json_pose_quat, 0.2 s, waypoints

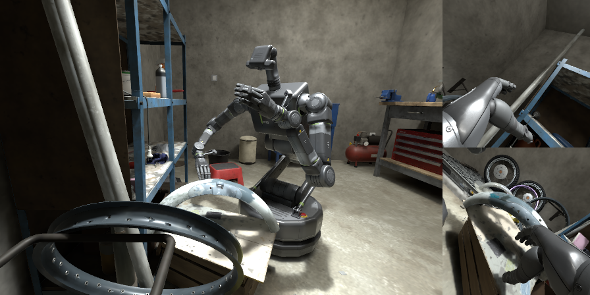R 419 -248 427, 17 30 -94, 46 82 34, 80, tips 15 0 124, 21 94 126, 4 95 125, -12 95 122, -28 97 106. L 547 78 893, 46 -87 17, -76 -49 -43, 96, tips 15 12 123, 21 -106 124, 4 -106 125, -13 -107 122, -28 -104 102. Camera 1162 566 869, -71 -67 -22, -69 72 2
{"right": {"position": [0.419, -0.248, 0.427], "rotation": [0.043, 0.248, 0.953, 0.169], "gripper": 0.080, "thumb": [0.015, 0.000, 0.124], "index": [0.021, 0.094, 0.126], "middle": [0.004, 0.095, 0.125], "ring": [-0.012, 0.095, 0.122], "little": [-0.028, 0.097, 0.106]}, "left": {"position": [0.547, 0.078, 0.893], "rotation": [0.238, 0.466, -0.448, 0.725], "gripper": 0.096, "thumb": [0.015, 0.012, 0.123], "index": [0.021, -0.106, 0.124], "middle": [0.004, -0.106, 0.125], "ring": [-0.013, -0.107, 0.122], "little": [-0.028, -0.104, 0.102]}}

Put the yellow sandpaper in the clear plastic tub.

{"right": {"position": [0.452, -0.245, 0.379], "rotation": [0.049, 0.286, 0.944, 0.159], "gripper": 0.059, "thumb": [0.015, 0.012, 0.124], "index": [0.021, 0.083, 0.126], "middle": [0.004, 0.083, 0.125], "ring": [-0.012, 0.083, 0.122], "little": [-0.027, 0.090, 0.109]}, "left": {"rotation": [0.238, 0.465, -0.448, 0.726]}}
